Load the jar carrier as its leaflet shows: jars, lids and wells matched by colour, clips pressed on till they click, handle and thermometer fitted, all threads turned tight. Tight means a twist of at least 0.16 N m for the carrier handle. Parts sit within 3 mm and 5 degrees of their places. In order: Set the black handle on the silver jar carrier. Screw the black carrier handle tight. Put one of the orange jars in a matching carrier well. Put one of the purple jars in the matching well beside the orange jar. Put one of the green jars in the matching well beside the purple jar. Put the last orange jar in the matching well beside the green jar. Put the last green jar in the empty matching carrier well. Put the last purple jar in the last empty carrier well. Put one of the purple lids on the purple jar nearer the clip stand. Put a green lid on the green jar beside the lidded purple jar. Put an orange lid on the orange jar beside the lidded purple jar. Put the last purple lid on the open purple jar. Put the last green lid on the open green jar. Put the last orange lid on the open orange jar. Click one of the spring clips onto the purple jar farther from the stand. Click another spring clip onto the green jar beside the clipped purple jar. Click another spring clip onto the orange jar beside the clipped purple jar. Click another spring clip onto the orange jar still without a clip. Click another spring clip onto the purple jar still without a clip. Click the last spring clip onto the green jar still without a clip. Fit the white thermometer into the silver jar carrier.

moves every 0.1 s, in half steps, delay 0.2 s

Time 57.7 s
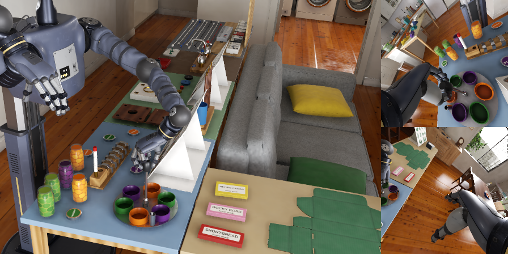C528 R417623502500600500593500464096t515488623i521606624m504606625r487607622l472604602e321604523 L476711571500600499599500511025t515474624i524435625m506434625r490457556l478458551e471653641

Lt499492498i499505499m500505498
L499498498500498500500t501499500i499500500m500501500
L500500500500478500500t501501500i500498500m500499500e521498526
L502500499500442500500t500502500i500497500m500497500
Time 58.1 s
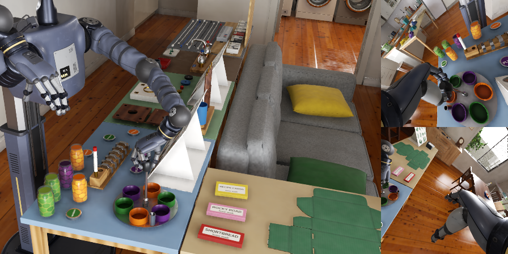C528 R417623502500600500593500464096t515488623i521606624m504606625r487607622l472604602e321604523 L476711571500600500599500510025t514475624i524435625m506434625r490457556l478458551e470653641

L503500501500414500500t500503500i500496500m500496500
L501500502498400501500t500505500i500494500m500494500r500501502l500501501e554506614
L499498503498398501500t500503500i499495500m500496500r500502504l500502503
L496498501499410503500t500501500i500497500r500503505l501502506e531470574
